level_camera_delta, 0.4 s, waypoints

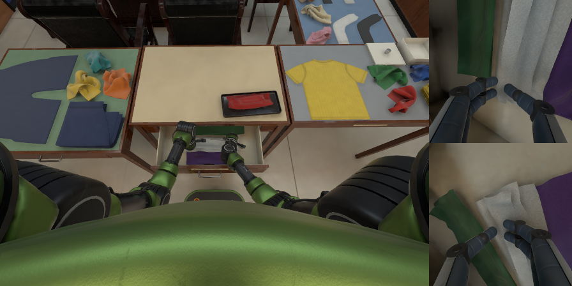R 89 976 390, 0 94 34, -33 32 -89, 10, tips 0 -14 145, 12 13 147, -12 13 146. L -130 955 392, 0 88 47, 1 47 -88, 10, tips 0 14 145, 12 -13 147, -12 -13 147. Base. Head 0 69. Camera 1638, 0 93 36, 100 0 0

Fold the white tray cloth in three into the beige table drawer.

R500500500500500500501t500500500i500500501m500501500 L462511484500500500501t500500500i500500500m500500500 B500500500
